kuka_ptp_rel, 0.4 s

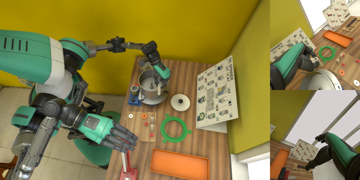R joints 133 63 -80 123 -113 92 -116, 452 -219 571, 49 -9 -87, 85 -15 50, 96, tips 15 -12 123, 21 106 124, 4 106 125, -13 107 122, -28 104 102. L joints 59 43 -32 103 69 -83 24, 538 154 307, -9 -26 -96, -94 35 -1, 3, tips 15 -34 124, 16 -59 125, 7 -45 62, -10 -42 56, -22 -41 51. Torso joints 289. Base. Camera 574 -343 1129, -18 47 -86, 97 22 -8

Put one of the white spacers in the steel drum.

L: PTP_REL {A1 6.56, A2 -2.50, A3 1.69, A4 -15.43, A5 11.19, A6 -5.75, A7 -23.84}
L: GRIP(0.5)
